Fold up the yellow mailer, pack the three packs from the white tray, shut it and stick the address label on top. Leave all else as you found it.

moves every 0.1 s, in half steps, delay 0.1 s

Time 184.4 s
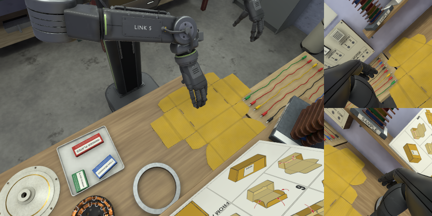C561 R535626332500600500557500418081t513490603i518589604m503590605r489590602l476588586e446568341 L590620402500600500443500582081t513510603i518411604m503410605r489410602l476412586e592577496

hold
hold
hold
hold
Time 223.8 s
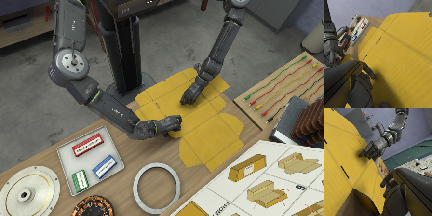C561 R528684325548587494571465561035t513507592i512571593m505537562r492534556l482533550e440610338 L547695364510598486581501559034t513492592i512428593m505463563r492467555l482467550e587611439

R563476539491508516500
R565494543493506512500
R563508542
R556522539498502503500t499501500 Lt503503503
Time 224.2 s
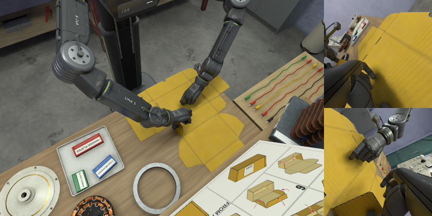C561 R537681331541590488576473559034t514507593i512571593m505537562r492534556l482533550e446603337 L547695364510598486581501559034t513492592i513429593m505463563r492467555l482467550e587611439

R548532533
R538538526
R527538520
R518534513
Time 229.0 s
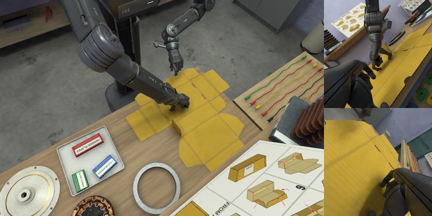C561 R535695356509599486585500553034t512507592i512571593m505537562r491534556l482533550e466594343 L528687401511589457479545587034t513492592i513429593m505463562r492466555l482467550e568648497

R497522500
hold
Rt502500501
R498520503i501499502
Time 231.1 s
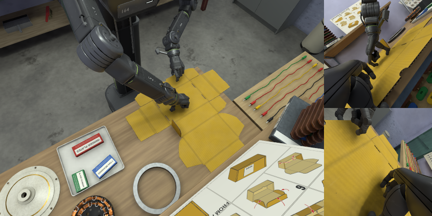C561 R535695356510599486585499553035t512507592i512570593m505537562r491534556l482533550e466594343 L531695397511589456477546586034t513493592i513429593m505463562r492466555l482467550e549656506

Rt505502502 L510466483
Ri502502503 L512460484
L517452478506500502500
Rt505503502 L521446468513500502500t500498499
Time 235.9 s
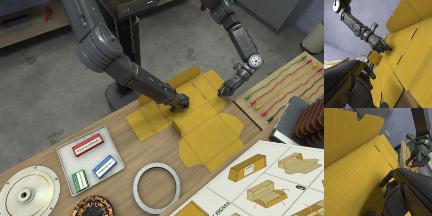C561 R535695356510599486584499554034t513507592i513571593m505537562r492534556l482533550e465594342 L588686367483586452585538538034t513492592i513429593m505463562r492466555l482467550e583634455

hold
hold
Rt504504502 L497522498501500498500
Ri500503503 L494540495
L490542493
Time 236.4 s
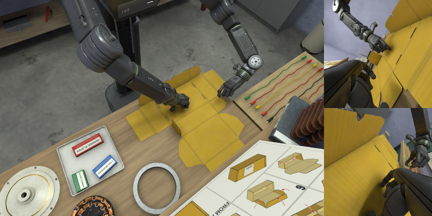C561 R535695356510599486584499554034t513507592i513571593m505537562r491534556l482533550e465594342 L588688367483586452585538537034t513492592i513429593m505463562r492466555l482467550e582634455

L489530492
L484516488
L481508486
L484504488
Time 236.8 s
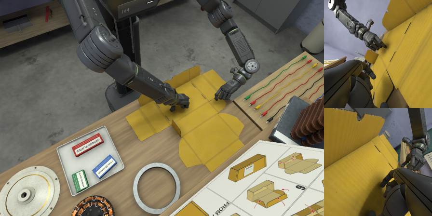C561 R535695356510599486584499554034t512507592i512571593m505537562r492534556l482533550e465594342 L586692366483586452585537538034t512492592i513429593m505463562r492466555l482467550e580636452

Rt505505502 L489502492t501500500
L494500495
Ri501504502 L494496495
L494490495
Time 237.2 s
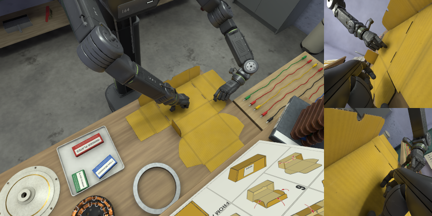C561 R535695356510599486584499554034t512507592i512571593m505537562r491534556l482533550e465594342 L585692365484586452585537538035t513494592i513429593m505463562r492466555l482467550e580636452

L494484495t501498500
L494476495
Ri501504503 L492470494t500496499
L489466492
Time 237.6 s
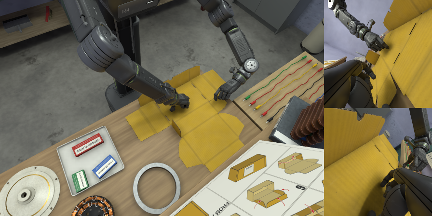C561 R535695356509599486584500554034t513507592i513571593m505537562r491534556l482533550e466594343 L584690364484586452585537538036t514495593i513429593m505463562r492466555l482467550e580636453

L484462488t500495498
L478462486e512484507
L475464484e512486504
L473468483t500496499
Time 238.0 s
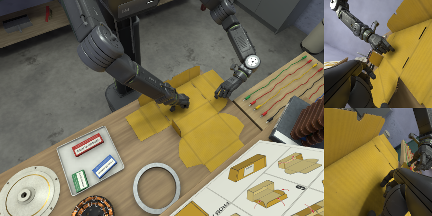C561 R535695356509599486584500554034t513507592i513571593m505537562r492534556l482533550e466594342 L583683363484587452585536538034t513493592i513429593m505463562r492466555l482467550e582634455

L475474484
L489476492t501497500
L506484502
L528514519
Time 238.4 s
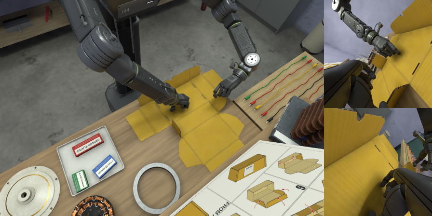C561 R535695356509599486584500554034t513508592i513572593m505537562r491534556l482533550e466594343 L580679362484587453585536538032t512490591i513429593m505463562r492466555l482467550e584632456

L543550529t500502501
L534570525
L516568512t500503501
Ri500502503 L492546494
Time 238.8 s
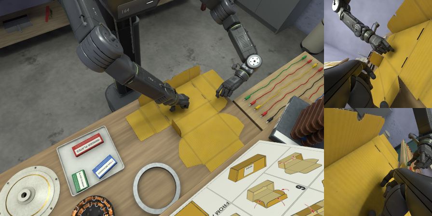C561 R534695356509599486584500554034t513508592i513572593m505537562r491534556l482533550e465594342 L585686365483586452585537537033t513491592i513429593m505463562r492466555l482467550e583634455

L473522480501498498500
Rt504504502 L463490470501492498500
L462466464502484497500e511492518
Rt504503502 L459452462505484494500e517482518
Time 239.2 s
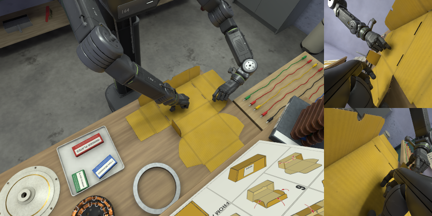C561 R534695356509599486584500554034t513508592i513572593m505537562r492534556l482533550e465594342 L581689362485587452584537540034t513493593i513429593m505463562r492466555l482467550e580636453

L453452460507486490500e518474506
L445462457510490487500
L439478455510492487500
L436494455507494490500
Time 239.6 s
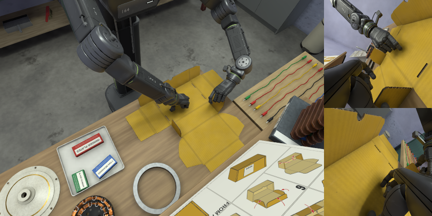C561 R535695356510599486584500554034t512508592i512571593m505537562r492534556l482533550e466594342 L574682356494589455583530548034t513493593i513429593m505463562r492466555l482467550e583633455

L438508456t500499499
L443522460502498497500
L451532466
L462538474
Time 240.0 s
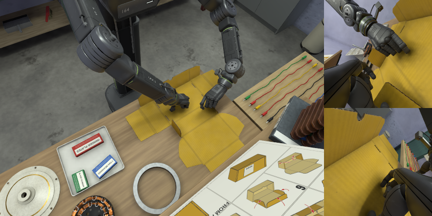C561 R535695356510599486584500554034t512508592i512571593m505537562r492534556l482533550e466594343 L564683349498591458583525550034t513493592i513429593m505463562r492466555l482467550e581632449

L473538480
L482532487
L489524492
Ri501502504 L494516495
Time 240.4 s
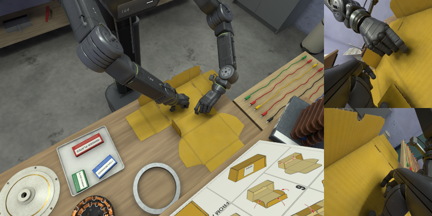C561 R535695356510599486584499554034t512508592i512571593m505537562r492534556l482533550e466594343 L560689346498591458583525550034t513492592i513429593m505463562r492466555l482467550e578635445

Lt500500501
hold
hold
Ri501503503
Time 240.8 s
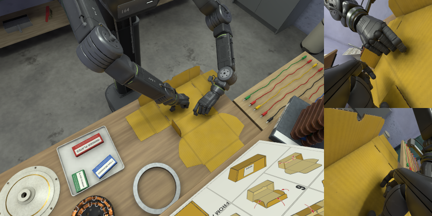C561 R535695356510599486584499554034t512507592i512571593m505537562r491534556l482533550e465594342 L559690346498591458583525550034t513492592i513429593m505463562r492466555l482467550e576636444

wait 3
L503502500
Lt499500500
hold
hold
L512484504505500504500t500495498i500505498
L521466508508500506500e520474500
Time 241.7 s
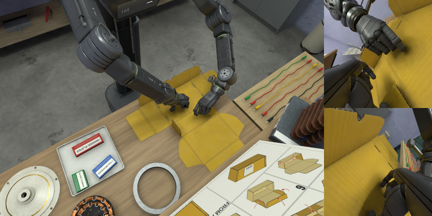C561 R535695356510599486584499554034t512508592i512571593m505537562r492534556l482533550e465594342 L559690345498591458583525550033t513492592i513429593m505463562r492466555l482467550e576636444

Ri502503502 L537454517508500506500
L547454527t501495499i501505500
L555464536t501495500i501505500
L560476540i501505500
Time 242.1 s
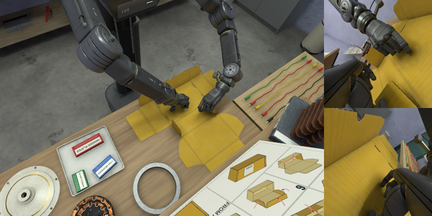C561 R535695356510599486584499554034t513508592i513572593m505537562r491534556l482533550e465594342 L564684348496592461582525551026t513487591i513434591m505463562r492466555l482467550e580632446

L549492531506500495500i500505500
Ri501502503 L535502521512496491500i500505500
L523508509517496488500t500499500i500505500
L518510506518494486500t500498500i500505500
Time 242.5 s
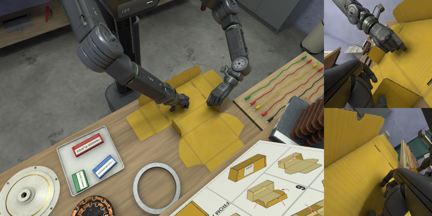C561 R535695356510599486585500553034t513508592i513572593m505537562r491534556l482533550e465594342 L572682353498593464582522552018t514483591i514441591m505463562r492466555l482467550e583630450

L516510505521494485500t501496500i501505500
L515512504521494485500t501496500i501505500
Ri500502503 L515512504519494484500t501496500i501505500
L515512504518494486500t500496500i500505500
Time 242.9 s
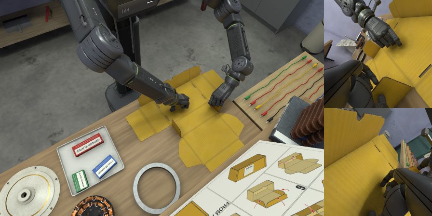C561 R535695356510599486585499553034t513508592i513572593m505537562r492534556l482533550e466594342 L575683354506596474582510557012t514479591i515447591m505463562r492466555l482467550e584627448

L510508503513496490500t500496500i500505500
Lt500496500i500505500
Lt500496500i501505500
Lt500496500i501505500
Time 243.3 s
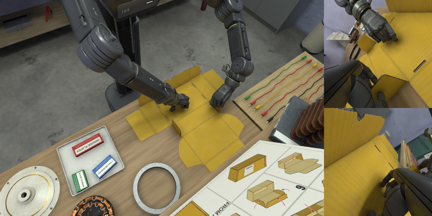C561 R535695356510599486584499554034t512508592i513571593m505537562r492534556l482533550e466594343 L577685355513597482581500559005t515475591i515452592m505463562r492466555l482467550e585625446

Lt500500499i500501499
Lt501494496i501506496m500500498r500500499l501500499
Ri501502503 Lt501487492i502511491m500500497r500500497l501500498
Lt502481489i503515489
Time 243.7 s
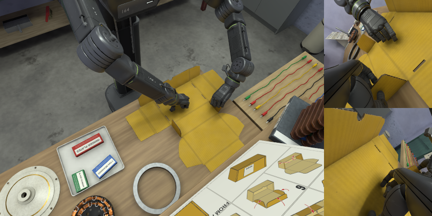C561 R535695356510599486584500554034t512508592i512571593m505537562r492534556l482533550e466594343 L577685355513597482581500559001t515474591i516456591m505463562r492466555l482467550e585625446

Lt502483490i502510492m500500497l501500498
Lt503480489i503514491r500500498l500500498
Lm500500497r500500498
Li503514490r500500498l500500498
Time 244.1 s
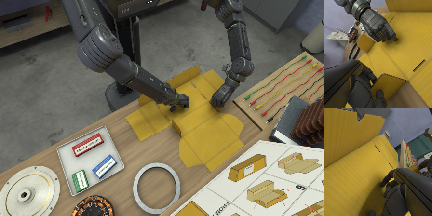C561 R535695356510599486584499554034t512508592i513571593m505537562r492534556l482533550e466594342 L577685355513597482581500559000t515472590i517460589m505463559r492466552l483467547e585625446

Lt503480487m500500497r500500498l500500498
hold
L500502500r500500498l500499498
L496498505498500499500
L493494510495500496500m500500498r500499498
L486488519492500494500e519488532
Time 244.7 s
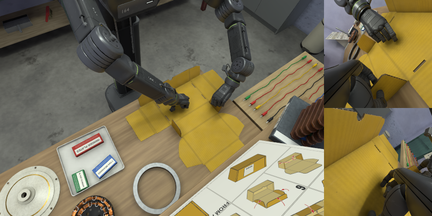C561 R535695356510599486584499554034t512508592i513571593m505537562r491534556l482533550e466594343 L577685355514597482581500559000t515472591i517460590m505462557r492466549l482466544e585625446

Rt504503502 L480486527490500493500
L475486537489500492500
L471490543487498490500
L467494548487498490500i504514488m500500498r499499499l500499499
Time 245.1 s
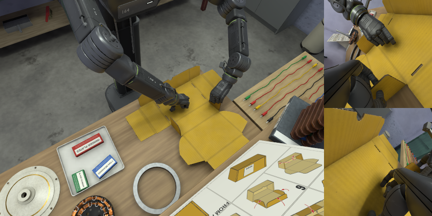C561 R535695356510599486584499554034t513508592i513571593m505537562r492534556l482533550e465594342 L575682358518596477581499559000t514472591i517460590m505461555r492466548l482466544e588623452

Rt504503502 L463500550487498490500
L460508547487496490500
L458516543487492490500
L459524539487490490500
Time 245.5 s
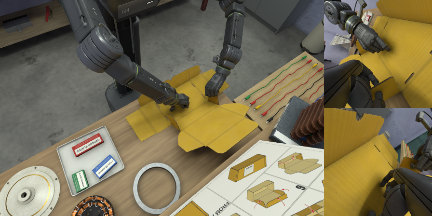C561 R535695356510599486584499554034t513508592i513571593m505537562r492534556l482533550e465594342 L571681365524592470580499560000t512472591i517460590m505460554r491465547l482465543e591622461

Ri499502503 L461528533487488490500
L467532528488490493500
L473530520489492494500
Ri500502503 L482530514492496497500
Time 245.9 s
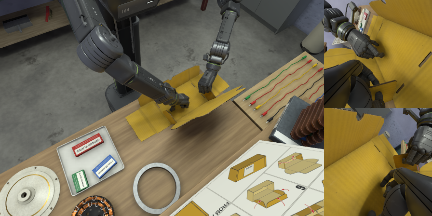C561 R535695356510599486584499554034t512507592i513571593m505537562r491534556l482533550e466594342 L565684371532588465576499565000t511472591i517461590m506460553r491465547l482465543e590625468

L487526508494498495500
L492522504
Lt507478487i503513489r500499501
hold
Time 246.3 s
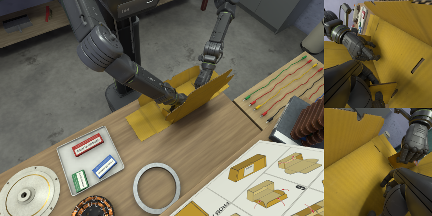C561 R534695356510599486584499554034t512507592i512571593m505537562r491534556l482533550e466595343 L563687373536585461574499567000t511473591i517461590m506460554r491464546l482465543e588628471

hold
R498526499
hold
Lt508478486
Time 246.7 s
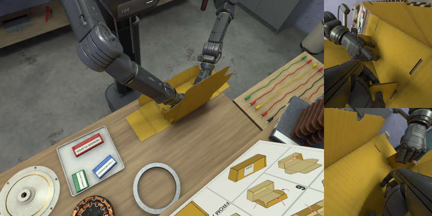C561 R534695356510599486584499554034t512507592i512571593m505537562r491534556l482533550e466595343 L563687373536585461574499567000t511473591i517461590m506460554r491463546l482465543e588629471

hold
L502514497
Ri501502503 L502516497
L502520497
hold
L502520497
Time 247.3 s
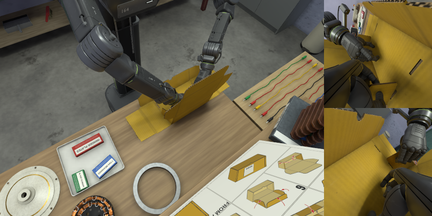C561 R534695356510598486584499554034t512508592i512571593m505537562r492534556l482533550e466595343 L562687373536584461574499567000t512473591i517461590m506460554r491463546l482465543e588629471

Lt505478486
L505520496
L505520496
hold
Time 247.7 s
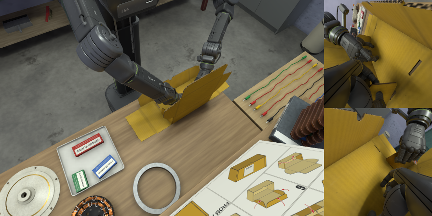C561 R534695356510598486584499554034t512508592i512571593m505537562r491534556l482533550e466595343 L562687373537584461574499567000t512473591i517461590m505460554r492463545l482465543e588629471

hold
R497496500 L505520496
R497466500 L505522496
R494434501501504498500
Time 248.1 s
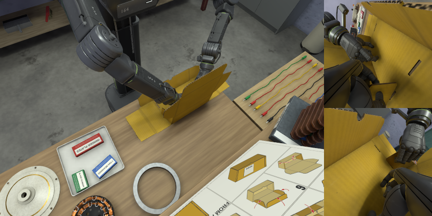C561 R534695356510598486584499554033t513509593i512572594m505537562r492534556l482533550e466594343 L562688373537584461574499567000t512473591i517461590m506460554r492463545l482465543e588630471

R488410499504510495500t499499500i500499500
R463394500514526485500t497498499i500498498 L503520500
R438388499522542477500
R417394501530554470500t498498499i500499498
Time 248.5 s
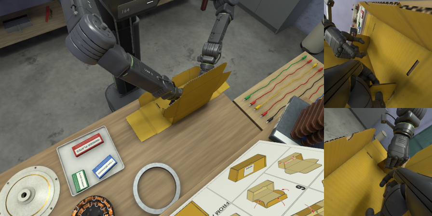C561 R532682356512598487587496549033t515509594i513572595m505537562r492534556l482533550e460584341 L563688373537584461574499567000t511473591i517461590m505461553r492464545l482465543e588630471

R405410504530560470500t499499499
R393448513525564473500 L501522498
R384488521517566480500e309594522
R375522527511568488500
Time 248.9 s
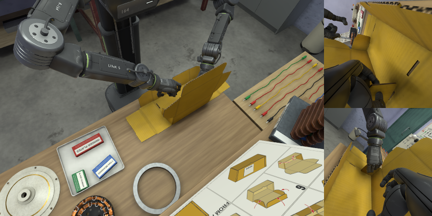C561 R518667358525597496596476518034t513508593i513571593m505537562r491534556l482533550e428588336 L563688373537584461574499567000t511473591i517461590m505461553r492464545l482465543e588630471

R375540527509568492500
R390554520507562490500
R414566508504554491500
R459570482501538488500
